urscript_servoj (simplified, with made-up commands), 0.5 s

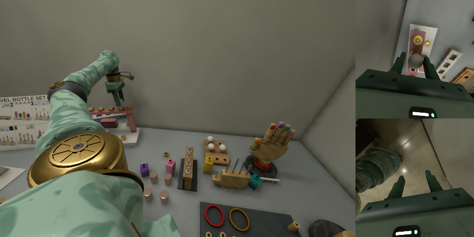R joints 61 89 -60 132 117 -102 44, 331 -377 143, -1 0 -100, 51 -86 0, 54. L joints 93 103 -72 54 127 -126 -37, 191 788 244, -1 1 -100, -54 -84 0, 46. Torso joints 309. Base. Head 58 34. Camera 124 75 564, 44 70 -56, 85 -53 0
right: servoj([1.0638, 1.5559, -1.0553, 2.3102, 2.0336, -1.7851, 0.7736])
right: rq_move(129)
left: servoj([1.6266, 1.7907, -1.2582, 0.9338, 2.2180, -2.2072, -0.6533])
left: rq_move(148)
set_torso([0.309])
set_base([0.000, 0.000, 0.0000])
set_head([1.0114, 0.5940])

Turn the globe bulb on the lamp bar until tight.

right: servoj([1.0648, 1.5562, -1.0544, 2.3108, 2.0352, -1.7865, 0.7748])
left: servoj([1.4979, 1.7945, -1.1926, 0.9219, 2.2448, -2.1640, 0.4199])
set_head([1.0085, 0.5946])
